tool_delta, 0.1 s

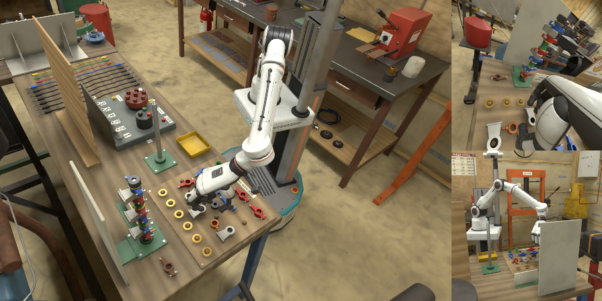R 17 892 596, 1 100 -10, -100 0 -5, 30, tips 22 29 160, 23 100 157, 8 62 106, -14 57 94, -30 56 85. Base. Camera 983, 5 71 71, 100 -8 0

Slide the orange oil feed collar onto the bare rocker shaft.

R501504503500500500495t501505495i500499500m500499500r499500500l500500500 B500500500
